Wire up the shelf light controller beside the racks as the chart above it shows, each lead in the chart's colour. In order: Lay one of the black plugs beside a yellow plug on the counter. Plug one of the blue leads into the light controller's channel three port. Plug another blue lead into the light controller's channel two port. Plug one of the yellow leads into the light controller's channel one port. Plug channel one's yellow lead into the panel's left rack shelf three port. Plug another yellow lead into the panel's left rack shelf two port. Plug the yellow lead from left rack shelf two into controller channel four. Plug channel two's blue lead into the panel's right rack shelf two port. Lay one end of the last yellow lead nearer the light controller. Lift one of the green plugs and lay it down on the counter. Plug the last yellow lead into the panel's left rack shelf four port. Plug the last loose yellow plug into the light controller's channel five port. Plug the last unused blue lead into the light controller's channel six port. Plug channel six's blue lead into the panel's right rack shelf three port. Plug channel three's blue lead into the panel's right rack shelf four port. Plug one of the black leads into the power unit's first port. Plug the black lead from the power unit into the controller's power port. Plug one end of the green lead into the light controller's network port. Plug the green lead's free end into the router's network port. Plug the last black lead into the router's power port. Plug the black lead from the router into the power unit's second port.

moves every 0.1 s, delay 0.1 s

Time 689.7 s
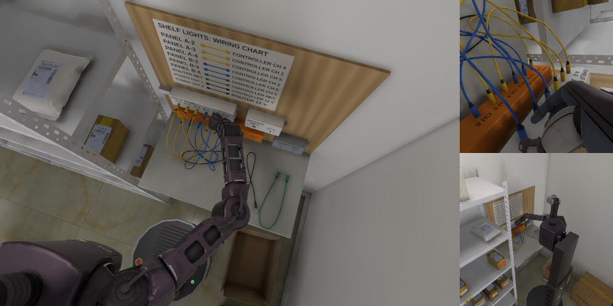C570 R492720361537575555408520534012t512522605i513557606m505537561r492534554l482533549e499672265

R498467441505508504500
R503468438505508504500r500499501
R507472437504508504500
R510474438504508504500
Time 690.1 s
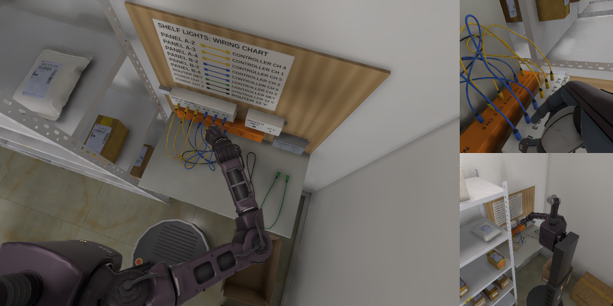C570 R492707340539573556412513545012t512522605i513557606m505537562r492534555l482533550e512669243

R513476438504509504500
R514478438504510504500
R512482448505510504500
R509488464505509504500
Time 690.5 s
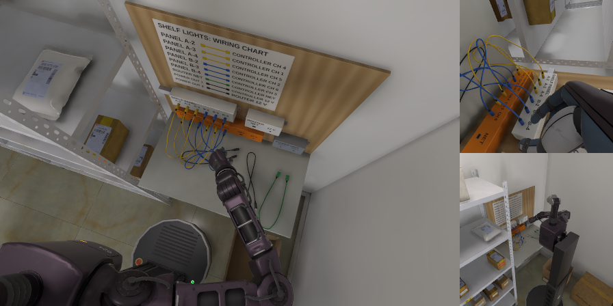C570 R496698315543572555418506556012t512522605i513557606m505537562r492534556l482533550e519657217

R504494481503506503500
R501498494501503501500
hold
hold
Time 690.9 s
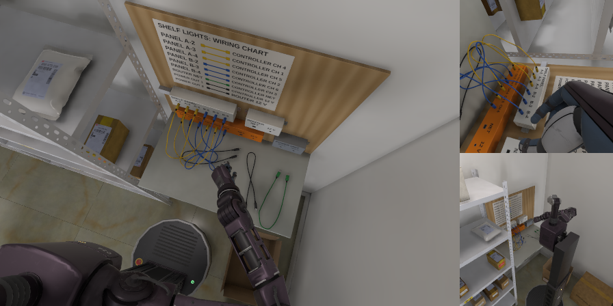C570 R499694304545571555423500564012t512522605i513557606m505537562r492534556l482533550e520647207

hold
hold
hold
hold
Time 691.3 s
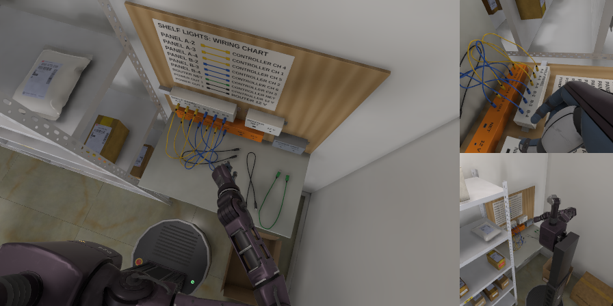C570 R499694305545571555423500564012t512522605i513557606m505537562r492534556l482533550e520647207

R499500501
hold
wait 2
B507497500
B519490500
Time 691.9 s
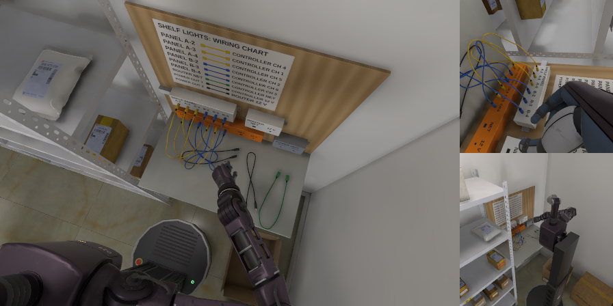C570 R499694305545571555423500564012t512522605i513557606m505537562r492534556l482533550e520647207

B533483500
B541479500
B541480499
B532484499
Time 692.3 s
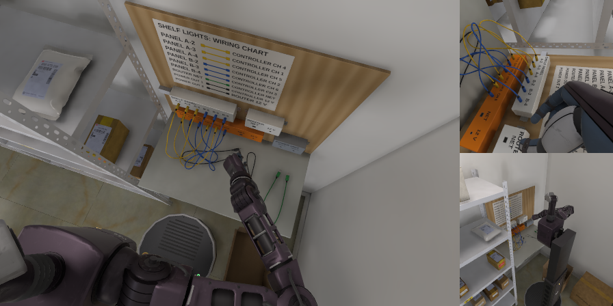C570 R510695315545571554423500564012t512522605i513557606m505537562r492534556l482533550e529647216

B517492500
hold
hold
hold
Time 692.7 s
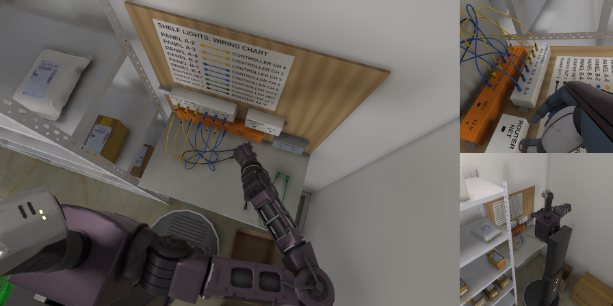C570 R515694320545571554423500564012t512522605i513557606m505537562r492534556l482533550e537646222

hold
hold
hold
hold
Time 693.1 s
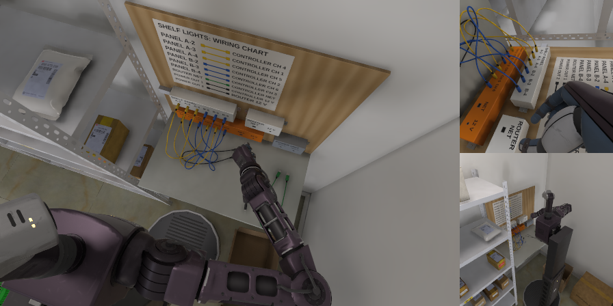C570 R516695320545571554423500564012t512522605i513557606m505537562r492534556l482533550e536647222

hold
hold
hold
hold
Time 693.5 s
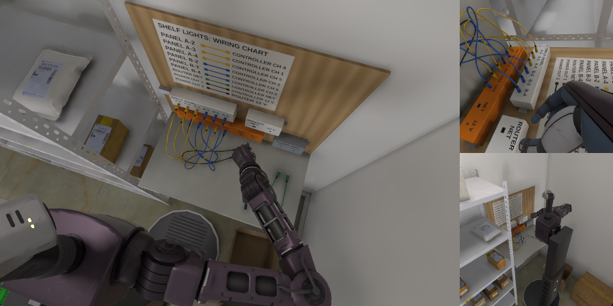C570 R515694320545571555423500564012t512522605i513557606m505537562r492534556l482533550e536647222

R499502501
R499506500e500505499
R498512500e500512499
R499517500e500517499
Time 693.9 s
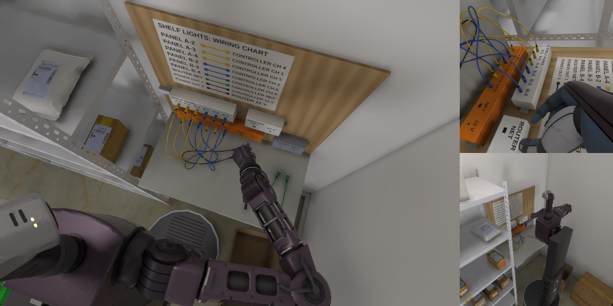C570 R515696320545571554423500564012t512522605i513557606m505537562r492534556l482533550e536648222

R499522500e500521500
R499528500e500524500
R498529501e500526500
R498525501e500524500
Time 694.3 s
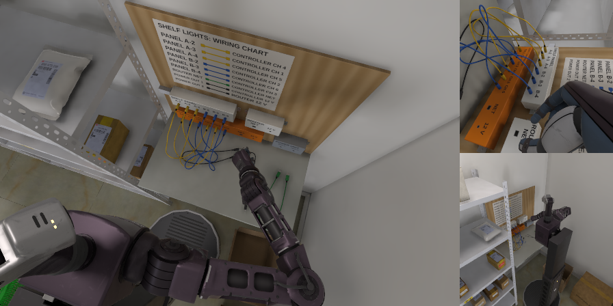C570 R515706320545571554423500564012t512522605i513557606m505537562r492534556l482533550e536656222

R499522500e500522499
R499523500e500522499
R499523500e500522499
R499522500e500521500
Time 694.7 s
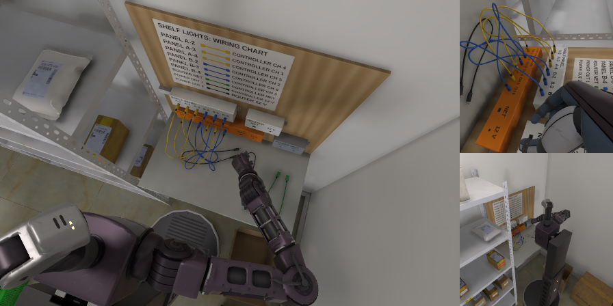C570 R515716320545571554423500564012t512522605i513557606m505537562r492534556l482533550e536666222

R499523500e500522499
R499523501e500523500
R499523501e500523500
R498523500e500523500
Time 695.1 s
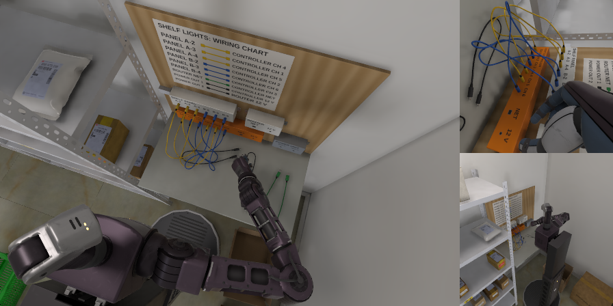C570 R515725320545571554423500564012t512522605i513557606m505537562r492534556l482533550e536675222

R498524500e500523499
R499522500e500521499
R499522500e500521499
R499521500e500521499
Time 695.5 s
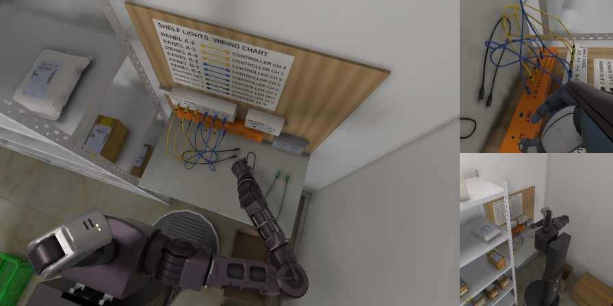C570 R515734320545571554423500564012t512522605i513557606m505537562r492534556l482533550e536685222

R499522500e500522500
R499522501e500522500
R499520501e500520500
R499516500e500518499
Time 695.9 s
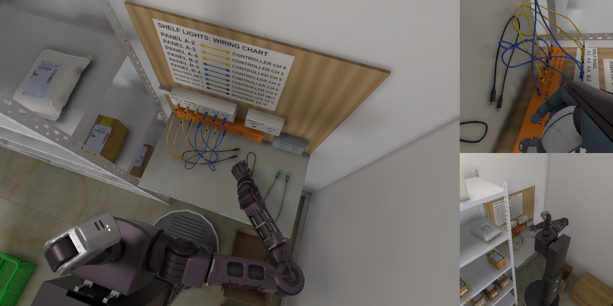C570 R515743320545571554423500564012t512522605i513557606m505537562r492534556l482533550e536693222

R499511500e500513499
hold
hold
hold
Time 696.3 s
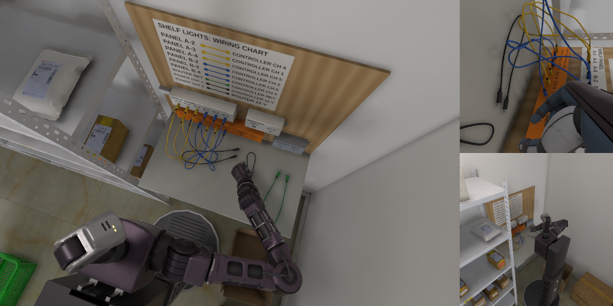C570 R515747320545571554423500564012t512522605i513557606m505537562r492534556l482533550e536699222

hold
R496502500500504500500
R493505502500509500500
R486512514500516500500
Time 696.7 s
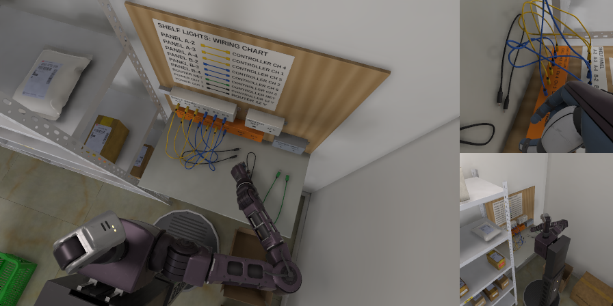C570 R515747320547571553425500566012t512522605i513557606m505537562r492534556l482533550e536700222

R481519527500520500500
R478525538500521500500
R478529542500521499500
R479534542500521499500e461560553
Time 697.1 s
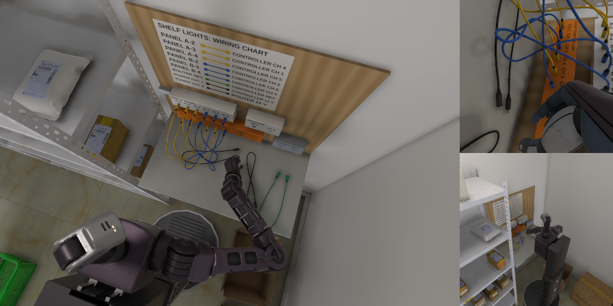C570 R509755331559571539445500583012t512522605i513557606m505537562r492534556l482533550e531721234

R481535537500520499500
R486530525500517500500
R491522514500512500500
R496512504500506499500
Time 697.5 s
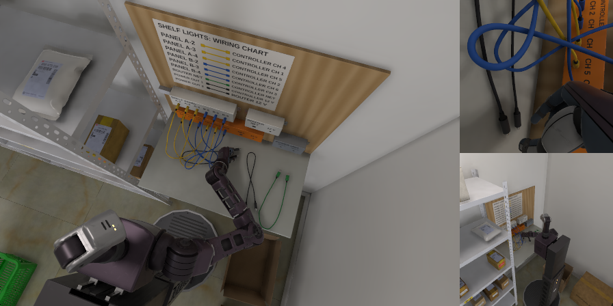C570 R503768343566571523468500595012t512522605i513557606m505537562r492534556l482533550e516741253

hold
hold
hold
R501508501504501501500
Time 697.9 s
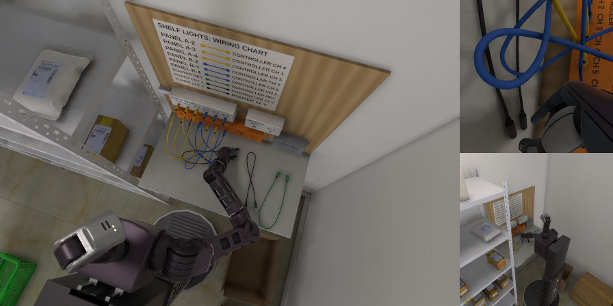C570 R503770343568571520471500596012t512522605i513557606m505537562r492534556l482533550e513744255

R502515501507502502500
R501517500506501502500
R500513500
R499510500501500500500
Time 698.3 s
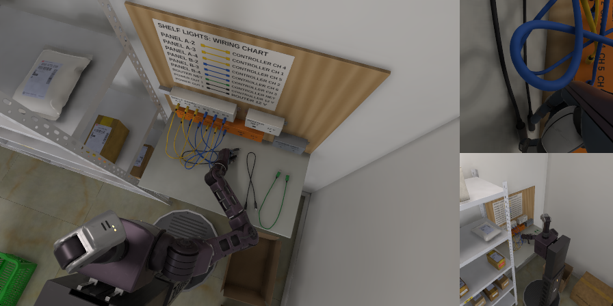C570 R503775344567571524472493596012t512522605i513557606m505537562r492534556l482533550e512746252

R499508500
hold
hold
Rt503500500
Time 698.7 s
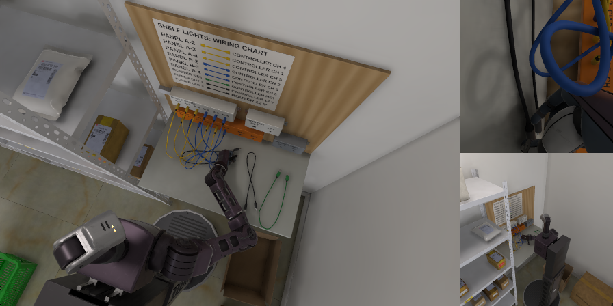C570 R503777344567570525473493596012t510522604i513557606m505537562r492534556l482533550e511747251

hold
Rt504499500
R500502500
Rt505499500
R500503500t503505500i500495500
Rt503504501
Ri500494500
Rt503505500i500494500
Rt503507500i501493500
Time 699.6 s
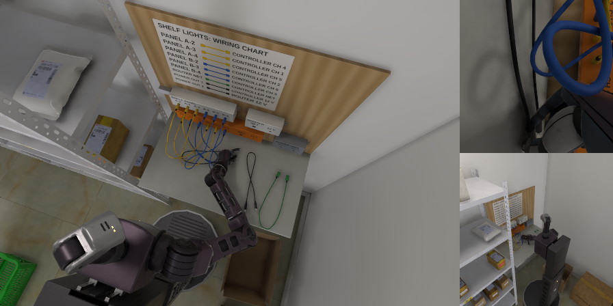C570 R503777344567570525473493596008t510524605i513553606m505537562r492534556l482533550e511747251

Rt503507500i501493500
Rt503507500i501492499
Rt503504499i501493498
Rt503509497i502489496m500500498r500500498l500500498
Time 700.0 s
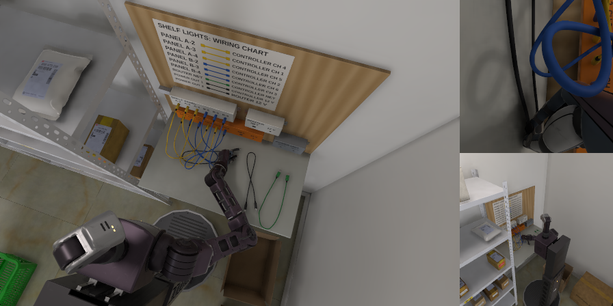C570 R503777344567570525472492596002t510528605i513549607m505537562r492534556l482533550e511747251

Rt503510496i502488495m500500497l501500498
R500502500t503512497i502487496r500500497
R500500499t503511497m500500497l501500498
R500499499r500500498
